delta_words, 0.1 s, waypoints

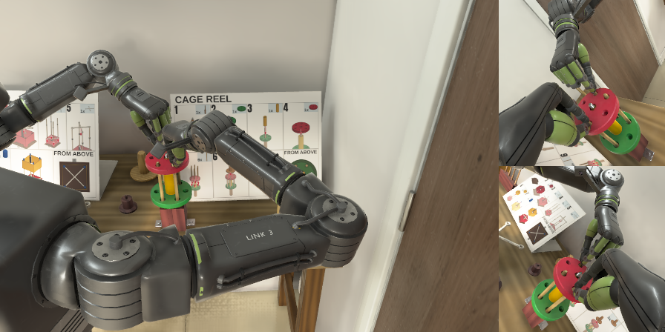R -166 599 819, -17 95 24, -54 -30 79, 0, tips 15 41 124, 17 52 126, 6 44 68, -10 41 60, -21 40 55. L -214 598 889, 26 96 -15, -82 30 48, 0, tips 15 -40 123, 17 -52 126, 6 -43 68, -10 -41 61, -21 -40 55. Base. Camera 836, 1 60 80, 100 -1 0

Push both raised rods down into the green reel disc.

R down 4 tipright 1t500503499i500496499m500501500r501499500l501500499 L down 5 tipaway 0t500496500i500503499m500500500r500500501l500501500 B500500500
